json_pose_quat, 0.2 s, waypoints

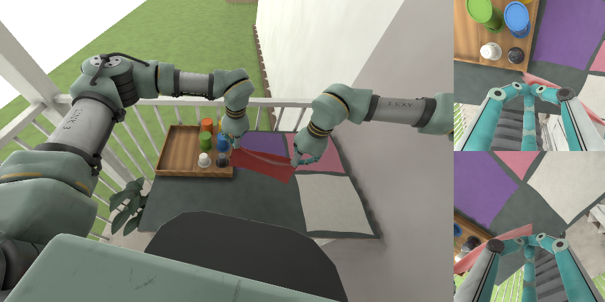R 471 -157 225, 1 2 -100, -94 -35 -2, 0, tips 0 -8 144, 7 1 143, -8 5 145. L 512 70 225, 8 0 -100, 77 -64 6, 0, tips 0 10 144, 7 -2 143, -5 -3 144. Base. Head 12 52. Camera 98 15 706, 61 12 -79, 20 -98 0
{"right": {"position": [0.471, -0.157, 0.225], "rotation": [0.013, -0.820, 0.572, 0.001], "gripper": 0.000, "thumb": [0.000, -0.008, 0.144], "index": [0.007, 0.001, 0.143], "middle": [-0.008, 0.005, 0.145]}, "left": {"position": [0.512, 0.070, 0.225], "rotation": [0.018, 0.905, 0.424, 0.034], "gripper": 0.000, "thumb": [0.000, 0.010, 0.144], "index": [0.007, -0.002, 0.143], "middle": [-0.005, -0.003, 0.144]}, "base": [0.000, 0.000, 0.000], "head": [0.201, 0.901]}

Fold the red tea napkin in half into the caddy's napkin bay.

{"right": {"position": [0.473, -0.138, 0.238], "rotation": [0.016, -0.775, 0.631, 0.003], "thumb": [0.000, 0.000, 0.140], "index": [-0.005, -0.003, 0.137], "middle": [0.006, -0.003, 0.137]}, "left": {"position": [0.546, 0.081, 0.238], "rotation": [0.025, 0.933, 0.356, 0.053], "thumb": [0.000, 0.003, 0.140], "index": [-0.005, 0.003, 0.136], "middle": [0.005, 0.003, 0.137]}, "head": [0.203, 0.901]}
